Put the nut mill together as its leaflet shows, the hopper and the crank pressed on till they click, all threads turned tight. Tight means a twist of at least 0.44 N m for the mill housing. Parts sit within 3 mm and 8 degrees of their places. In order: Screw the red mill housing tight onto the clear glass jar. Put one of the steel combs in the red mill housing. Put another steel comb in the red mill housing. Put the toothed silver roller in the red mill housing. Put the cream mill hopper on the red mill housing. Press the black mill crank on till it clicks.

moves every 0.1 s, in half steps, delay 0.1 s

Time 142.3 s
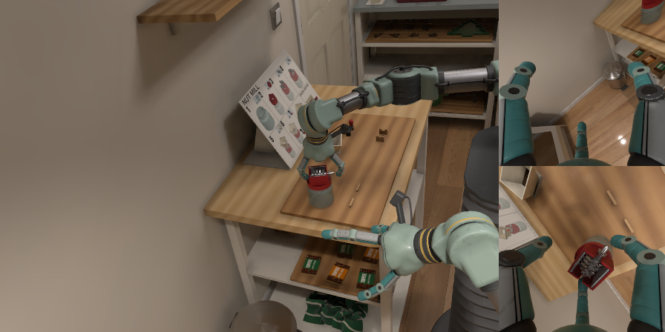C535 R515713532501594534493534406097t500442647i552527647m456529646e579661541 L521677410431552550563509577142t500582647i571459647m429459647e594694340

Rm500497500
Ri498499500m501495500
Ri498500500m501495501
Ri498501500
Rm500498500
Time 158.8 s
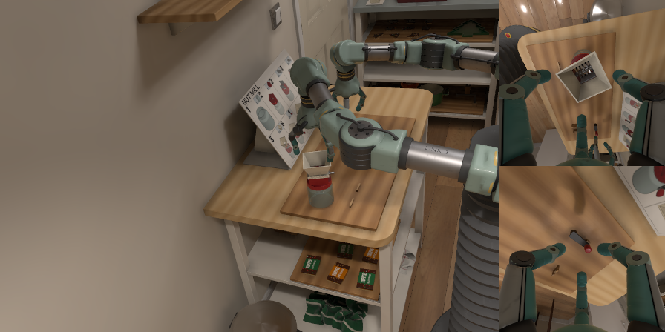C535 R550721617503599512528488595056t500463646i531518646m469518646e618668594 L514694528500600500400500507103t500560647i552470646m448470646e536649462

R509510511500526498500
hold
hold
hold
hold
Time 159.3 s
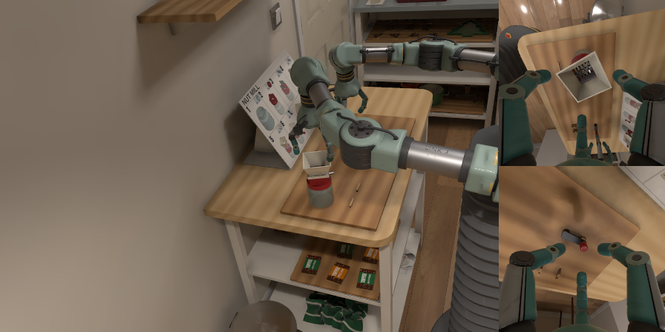C535 R552724620506599511545487589056t500463646i531518646m469518646e617668593 L514693528500600500400500507103t500560647i552470646m448470646e536649462

hold
hold
hold
R503494492 L504496492
hold
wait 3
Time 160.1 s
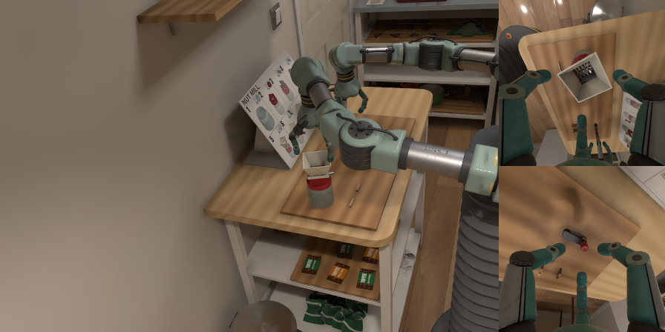C535 R552724619506599511545487589056t500463646i531518646m469518646e617668593 L515693527500600500400500507103t500560647i552470646m448470646e536649461

R502498496
R500508496
R500522498
R500536498500498500500
R500544498
R500540500
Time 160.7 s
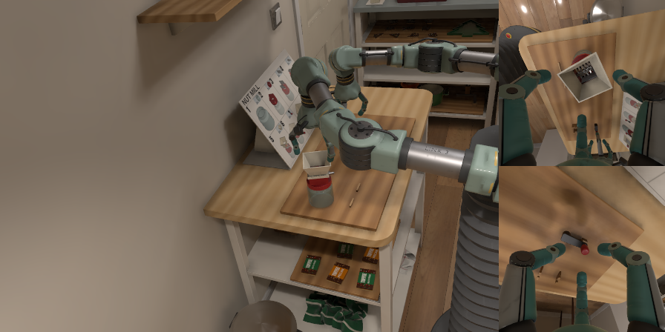C535 R552727620506599511544487589056t500463646i531518646m469518646e616669593 L515693527500600500400500507103t500560647i552470646m448470646e536649461

R502534498502498502500
R502526498
R504518498
R504512498
R504504498500500500500
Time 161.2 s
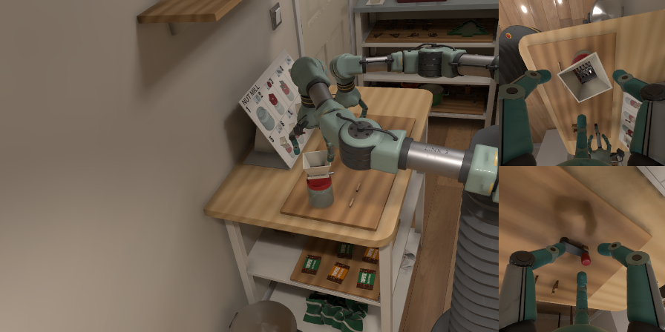C535 R551734620505599512544487589056t500463646i531518646m469518646e616673592 L515693528500600500400500507103t500560647i552470646m448470646e536649461

hold
hold
hold
Ri493496501m508496501
Ri494497502m506497502
hold
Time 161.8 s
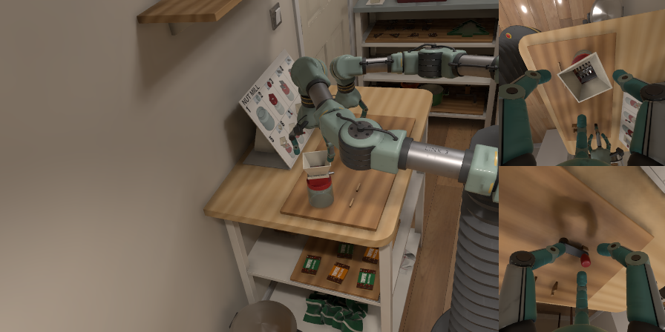C535 R552735620506599511544487589053t500463646i529517647m471517647e616674592 L515693527500600500400500507103t500560647i552470646m448470646e536649461

Ri494497501m506496501
Ri493496500m507496500
Ri492495499m508495499
Ri492495499m509495499
Ri491495498m509495498
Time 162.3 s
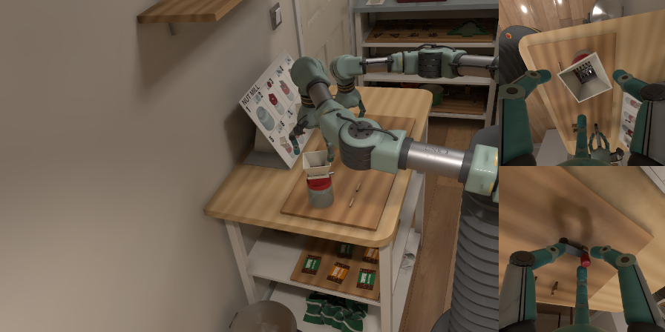C535 R552735620506599511544487589038t500463646i519511648m481511648e616674592 L515693527500600500400500507103t500560647i552470646m448470646e536649461

Ri491495498m509495498
Ri491495497m509495497
Ri491495497m509495497
Ri490496496m510496496
Rm510498497
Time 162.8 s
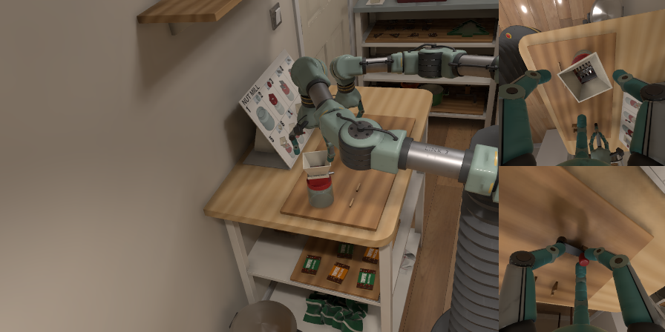C535 R552735620506599511544487589027t500463646i513505647m487505647e616674592 L515693527500600500400500507103t500560647i552470646m448470646e536649461

Ri490499497
R502492496
R502472496
R502448494500496500500
R503428482502478504500
R502424466504454506500
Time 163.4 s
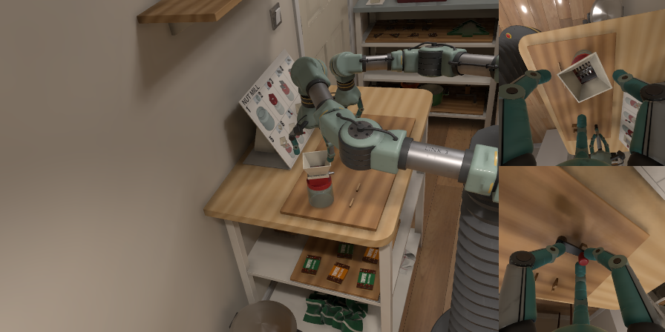C535 R552731620506599512543487589027t500463646i513505648m487505648e616672592 L515693528500600500400500507103t500560647i552470646m448470646e536649461

R503440450505432510500
R504464440507418512500
R504482436507410512500e551534521
R504494436509406515500e549538519
R504496436511404513500e545538515
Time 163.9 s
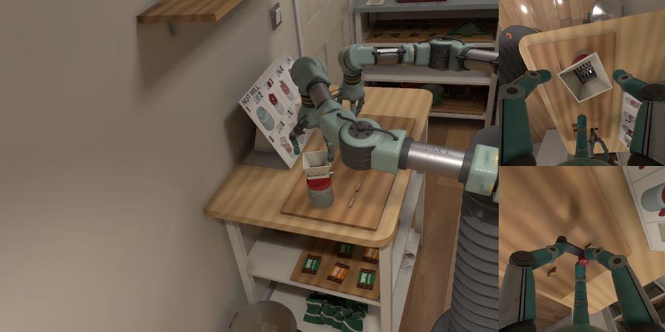C535 R551722612492599515500485599027t500463646i513505648m487505648e625671598 L515693527500600500400500507103t500560647i552470646m448470646e536649461

R504498434515404513500e543536513
R504498434519404513500e538538508
R504498434523406513500
R502498434525408514500
R502498436529408514500
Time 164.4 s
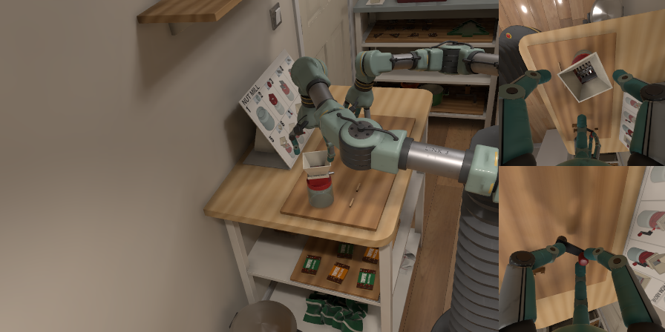C535 R551722600474595516444472578027t500463646i513505648m487505648e635678601 L515693527500600500400500507103t500560647i552470646m448470646e536649461

R502500434531408514500
R502500434535410512500
R502500434539412513500
R502500434543414513500
R502500434545414513500
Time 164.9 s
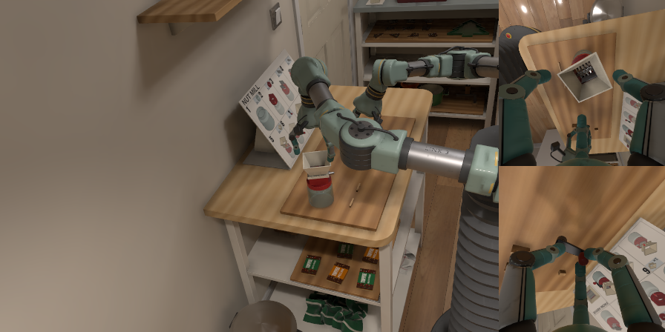C535 R551723588457589515415454526027t500463646i513505648m487505648e641684601 L515693527500600500400500507103t500560647i552470646m448470646e536649461

R502500434547416513500
R502500434551418513500
R502500434553420515500
R502502434557422514500
R502500434559424514500
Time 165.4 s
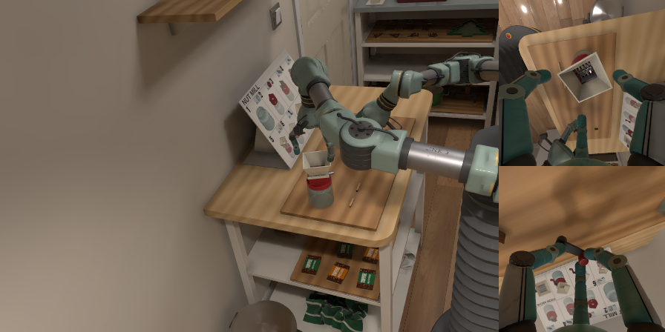C535 R550723576441579515422449464027t500463646i513505648m487505648e645689601 L515693527500600500400500507103t500560647i552470646m448470646e536649461

R502500434563426514500
R502500434565428514500
R502500434567430516500
R502502434569432516500
R502500434573436517500
